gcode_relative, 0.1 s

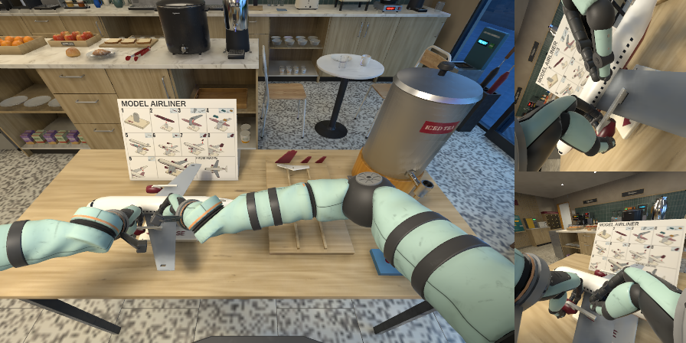R 405 247 163, -13 73 -67, 99 17 0, 0, tips 12 35 104, 18 42 105, 4 41 105. L 404 326 107, 1 23 -97, -100 -2 -2, 21, tips 12 -22 105, 17 -55 105, 3 -56 105. Base. Head 0 42. Camera 105 3 631, 70 0 -71, 0 -100 0

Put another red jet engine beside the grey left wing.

T1 G91 G1 X-0.3 Y0.3 Z-2.5
T2 G91 G1 X-0.6 Y0.3 Z-1.2 A0.0 B0.0 C0.0 S6.2
